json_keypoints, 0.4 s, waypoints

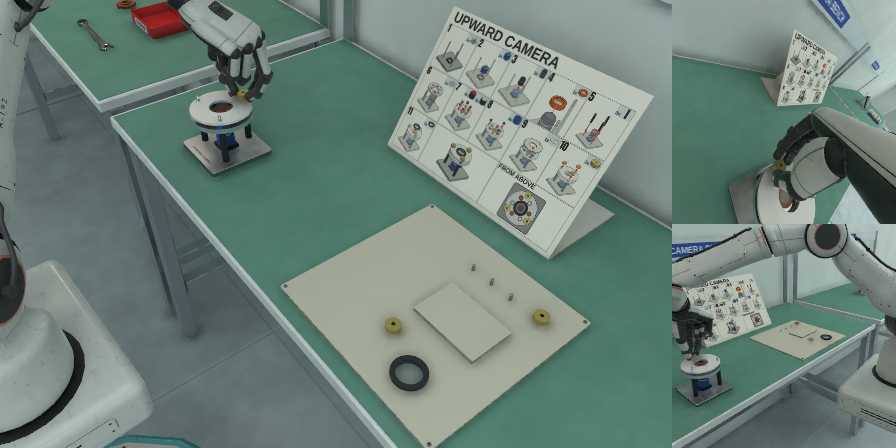R 646 352 122, 1 0 -100, 56 -83 0, 16, tips 21 47 176, 34 84 178, 9 85 178, -15 61 79, -31 60 72. Camera 101 -565 720, 48 56 -68, 76 -65 0
{"arm": {"points": [645.0, 352.1, 241.8, 635.7, 366.9, 121.7, 655.5, 337.3, 121.8], "thumb": [20.8, 47.5, 176.0], "index": [34.1, 83.5, 178.0], "middle": [9.5, 85.4, 178.0], "ring": [-14.8, 61.4, 79.4], "little": [-31.4, 59.9, 72.2]}}

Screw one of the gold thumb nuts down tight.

{"arm": {"points": [645.8, 354.1, 240.4, 644.4, 363.9, 120.4, 645.8, 342.9, 120.5], "thumb": [22.5, 59.1, 172.6], "index": [32.8, 78.1, 176.2], "middle": [9.0, 77.7, 174.8], "ring": [-15.1, 61.9, 79.0], "little": [-30.7, 59.8, 72.2]}}
